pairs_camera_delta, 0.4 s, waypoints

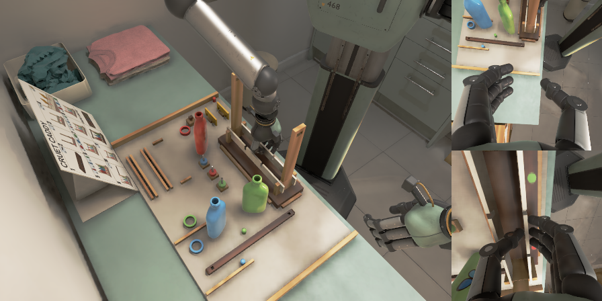R 129 -7 1078, 9 55 83, 81 -52 26, 6, tips 0 -13 145, 23 11 147, 0 10 147, -23 10 147. L 337 143 687, -29 15 94, 80 -50 33, 46, tips 0 33 144, 23 -31 146, 0 -31 146, -23 -32 146. Base. Camera 949, -1 -60 -80

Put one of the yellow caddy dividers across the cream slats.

R: position x=+2 y=-22 z=-25 grip=+11 thumb thumb_x=+0 thumb_y=-5 thumb_z=+0 index index_x=+0 index_y=+6 index_z=-1 middle middle_x=+0 middle_y=+6 middle_z=+0 ring ring_x=+0 ring_y=+7 ring_z=-1 | L: position x=+0 y=+0 z=+0 grip=+1 index index_x=+0 index_y=+1 index_z=+0 middle middle_x=+0 middle_y=+0 middle_z=+0 ring ring_x=+0 ring_y=+0 ring_z=+0 | base forward=+0 left=+0 turn_left=+0.0
